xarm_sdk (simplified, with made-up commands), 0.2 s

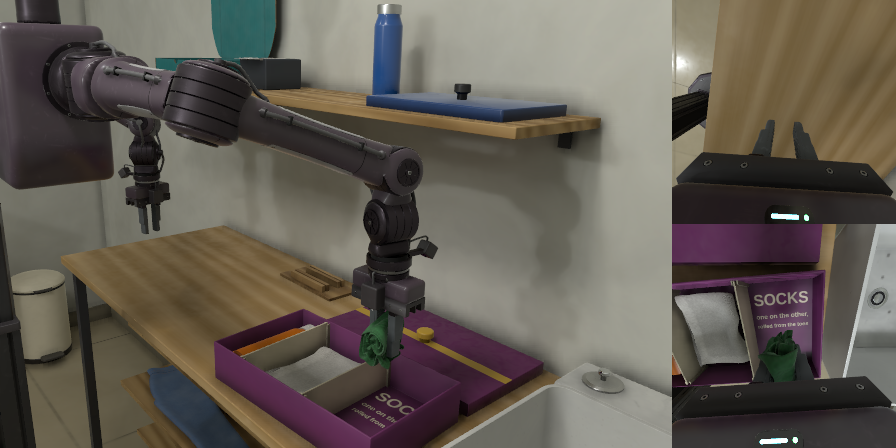R 358 -596 153, 0 0 -100, 8 -100 0, 22. L 370 331 121, 0 0 -100, 97 24 0, 26. Base. Camera -269 -1209 607, 62 73 -28, 77 -64 2
right.set_servo_cartesian([357.8, -596.0, 153.1, 180.0, -0.1, 4.9])
right.set_gripper_position(171)
left.set_servo_cartesian([370.0, 331.5, 120.7, 179.8, 0.1, 104.2])
left.set_gripper_position(203)
base.move(0.0, 0.0, 0.0)

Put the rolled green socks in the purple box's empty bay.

right.set_servo_cartesian([354.7, -593.7, 122.1, 180.0, -0.1, 5.0])
right.set_gripper_position(142)
left.set_servo_cartesian([369.9, 331.5, 120.7, 179.9, 0.2, 104.2])
base.move(0.0, -0.1, 0.0)
